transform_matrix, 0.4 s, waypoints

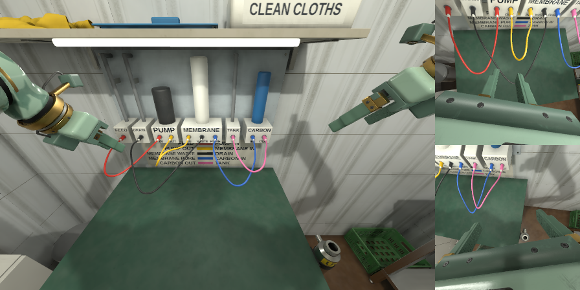R 426 -306 486, 52 20 -83, 34 -94 -1, 110. L 441 270 412, 52 -18 -83, -31 -95 2, 34. Base. Head 0 33. Camera 129 0 618, 84 0 -55, 0 -100 0
right matrix: 0.785 0.340 0.517 0.426 0.277 -0.940 0.197 -0.306 0.553 -0.012 -0.833 0.486; gripper: 0.110
left matrix: 0.795 -0.309 0.522 0.441 -0.248 -0.951 -0.185 0.270 0.554 0.017 -0.833 0.412; gripper: 0.034
base: 0.000 0.000 0.000
head: 0.000 0.577

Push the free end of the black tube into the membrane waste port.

right matrix: 0.780 0.339 0.526 0.426 0.276 -0.941 0.198 -0.307 0.562 -0.009 -0.827 0.486
left matrix: 0.783 -0.351 0.514 0.418 -0.296 -0.937 -0.188 0.298 0.547 -0.005 -0.837 0.422
head: 0.011 0.584
